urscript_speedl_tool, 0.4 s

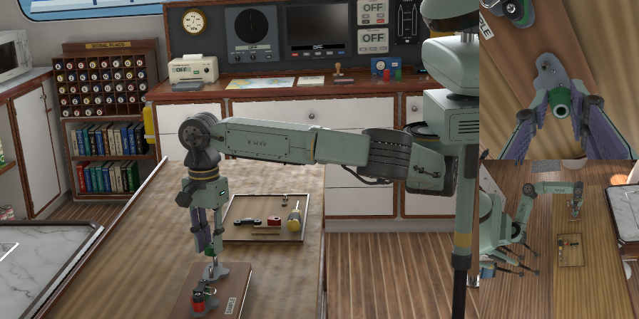R -103 587 1221, 0 100 0, -83 0 56, 26. Base. Camera 685, -2 31 95, 100 7 0

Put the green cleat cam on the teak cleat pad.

speedl(in_tool([0.001, 0.000, 0.042, 0.00, 0.00, -0.03]), a=5)
rq_move(254)
set_base([0.000, 0.000, 0.000])
